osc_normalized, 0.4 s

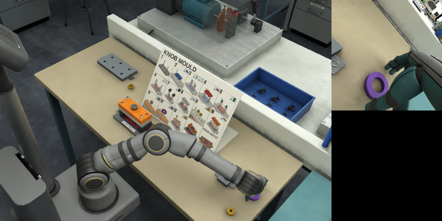R 475 -398 24, 0 0 -100, 100 0 0, 69, tips 13 -2 105, 18 80 106, 3 79 106. Base. Camera -243 -663 1151, 49 50 -71, 72 -70 0

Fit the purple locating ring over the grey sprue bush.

[0.004, 0.002, -0.049, 0.000, 0.000, 0.000, -0.44, 0.001, 0.029, 0.001, -0.001, -0.018, 0.000, 0.000, -0.038, -0.003, 0.000, 0.000, 0.000]
